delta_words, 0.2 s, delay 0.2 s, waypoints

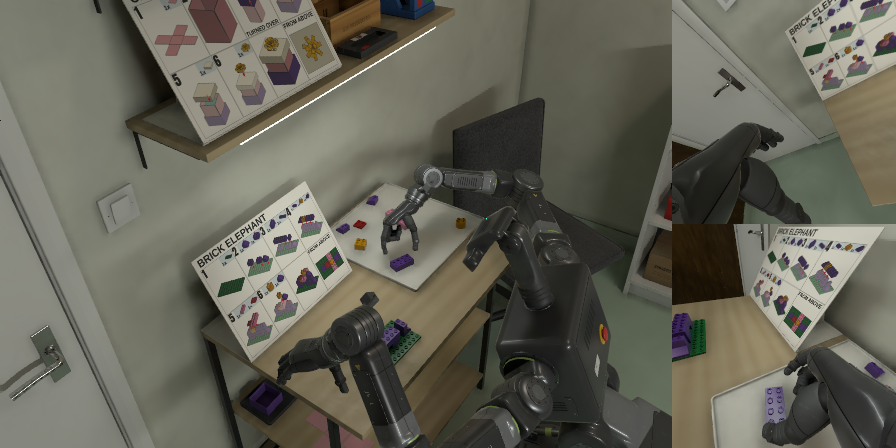R 107 1156 1386, 5 85 -52, -100 1 -9, 48, tips 15 3 124, 15 90 125, 6 43 74, -10 40 66, -21 39 60. L -105 986 793, 0 100 0, 91 0 -41, 96, tips 15 12 123, 21 -106 124, 4 -106 125, -13 -107 122, -28 -104 102. Base. Camera 2001, -4 61 79, 100 7 0

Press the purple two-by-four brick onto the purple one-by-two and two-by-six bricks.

R right 2 up 2 near 4 tipaway 14 cw 28 tipright 2 open 1t500499500m500500500r500500500l500500500 L left 1 near 1 tipaway 0 B500500500
